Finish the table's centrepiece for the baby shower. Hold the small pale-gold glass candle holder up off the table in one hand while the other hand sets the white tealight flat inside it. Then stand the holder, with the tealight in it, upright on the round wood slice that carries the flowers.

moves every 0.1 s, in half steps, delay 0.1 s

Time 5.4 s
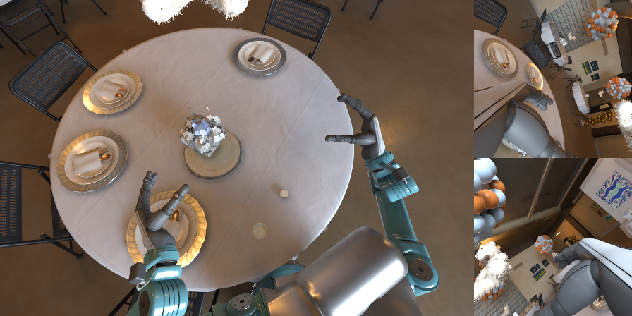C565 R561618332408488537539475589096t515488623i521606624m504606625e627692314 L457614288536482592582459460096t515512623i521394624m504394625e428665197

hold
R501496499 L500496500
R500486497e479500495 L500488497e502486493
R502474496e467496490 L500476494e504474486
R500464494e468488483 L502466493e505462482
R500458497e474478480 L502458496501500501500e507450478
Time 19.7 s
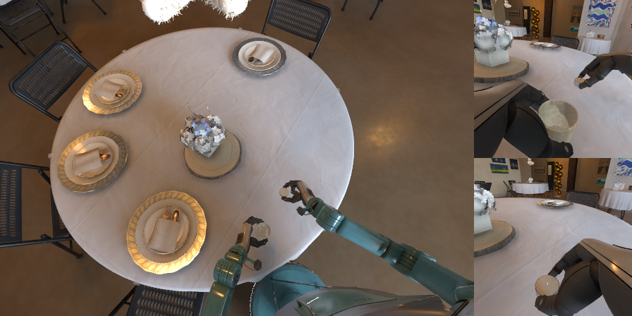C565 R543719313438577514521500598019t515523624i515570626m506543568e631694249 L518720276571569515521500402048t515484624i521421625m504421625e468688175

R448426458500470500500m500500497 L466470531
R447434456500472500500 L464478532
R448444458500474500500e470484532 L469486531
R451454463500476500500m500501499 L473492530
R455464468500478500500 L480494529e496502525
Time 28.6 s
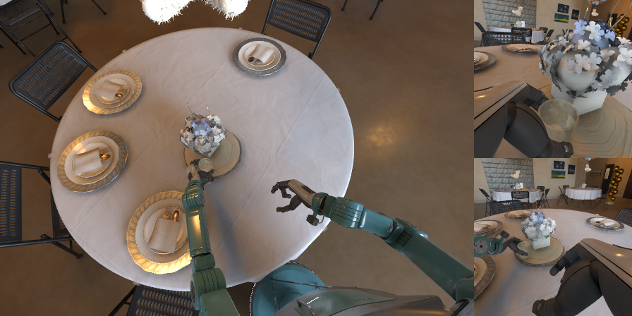C565 R528682296438578487479500598030t515516625i515578626m506543574e624685266 L460724345547569555577499436048t515484624i521421625m504421625e473682232

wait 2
L499500499t500493500i500505500m500503500
Lt500499500i500501500m500501500
L499498499t500501500i500499500m500499500
Lt500501500i500498500m500498500
Lt500501500i500498500m500497500
L499498499t500502500i500497500m500497500
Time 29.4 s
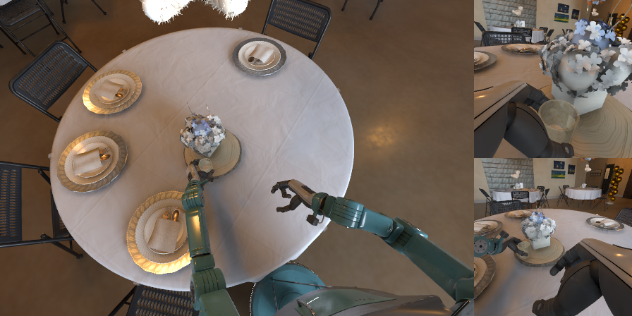C565 R528682296438578487479500598030t515516625i515578626m506543574e624685266 L460724345547569555577499436052t515486624i521420625m504419625e473682232

L493490493t500507500i500493500m500493500
L488482484t500513500i500488500m500488500
L481472476t500516500i500485500m500485500
L476462470t500513500i500489500
L472452466
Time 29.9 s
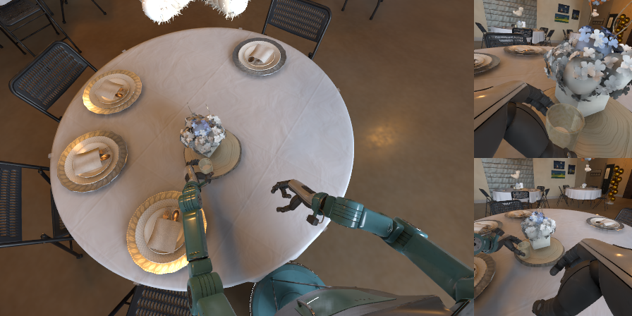C565 R528682296438578487479500598030t515516625i515578626m506543574e624685266 L457720342546569555577499436078t515499625i521406626m504406625e471683229

L471444464
L472440466e472496469
L475442469e476494473
L479446473
L480454478
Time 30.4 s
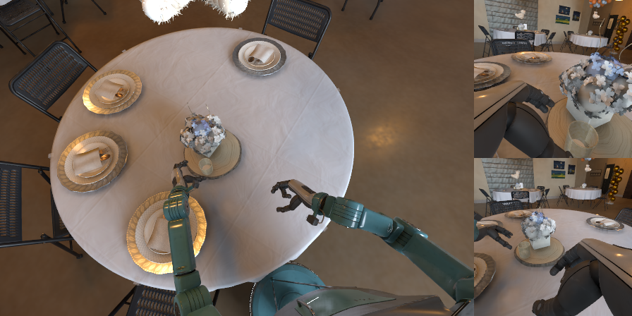C565 R528682296438578487479500598030t515516625i515578626m506543574e624685266 L450705333546569555577499436090t515506624i521401626m504401625e463683220

L485464484
L489474488
L493484493
hold
hold
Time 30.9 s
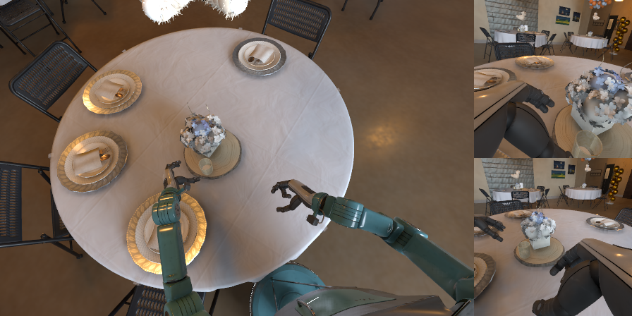C565 R528682296438578487479500598030t515516625i515578626m506543574e624685266 L446697329546569555577499436090t515506624i521401626m504401625e458680217

hold
hold
hold
hold
hold
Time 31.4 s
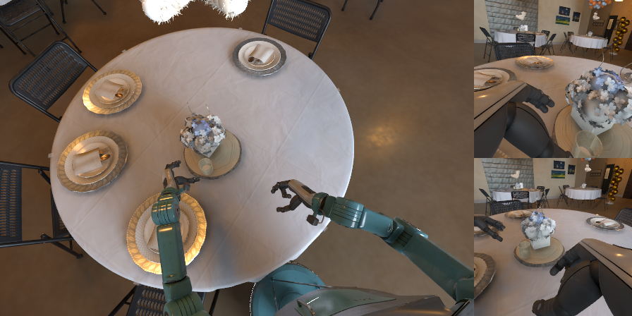C565 R528682296438578487479500598030t515516625i515578626m506543574e624685266 L446696329547569555577499436090t515506624i521401626m504401625e458680217

hold
hold
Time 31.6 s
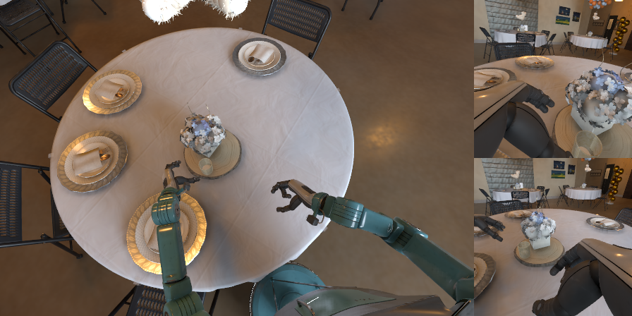C565 R528682296438578487479500598030t515516625i515578626m506543574e624685266 L446696329547569555577499436090t515506624i521401626m504401625e458680217

hold
hold
hold
hold
hold
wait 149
done
